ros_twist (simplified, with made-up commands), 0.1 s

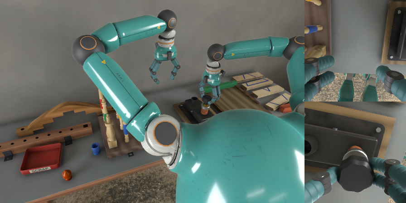R 454 -62 155, 0 -1 -100, -89 -46 1, 38, tips 0 -28 145, 12 26 146, -12 27 147. L 432 158 297, 1 -1 -100, 23 -97 1, 54, tips 0 36 146, 12 -35 147, -12 -35 147. Base. Camera -301 308 742, 79 -10 -61, -13 -99 0

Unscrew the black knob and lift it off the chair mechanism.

right_twist: {linear: {x: 0.000, y: 0.000, z: 0.000}, angular: {x: -0.02, y: 0.00, z: 2.05}}
right_gripper: {position: 0.023}
right_thumb: {thumb_x: 0.000, thumb_y: 0.000, thumb_z: 0.000}
right_index: {index_x: 0.000, index_y: 0.000, index_z: 0.000}
right_middle: {middle_x: 0.000, middle_y: 0.000, middle_z: 0.000}
left_twist: {linear: {x: 0.000, y: 0.000, z: 0.000}, angular: {x: 0.00, y: 0.00, z: 0.00}}
left_gripper: {position: 0.055}
left_thumb: {thumb_x: 0.000, thumb_y: 0.000, thumb_z: 0.000}
left_index: {index_x: 0.000, index_y: 0.000, index_z: 0.000}
left_middle: {middle_x: 0.000, middle_y: 0.000, middle_z: 0.000}
cmd_vel: {linear: {x: 0.000, y: 0.000}, angular: {z: 0.00}}
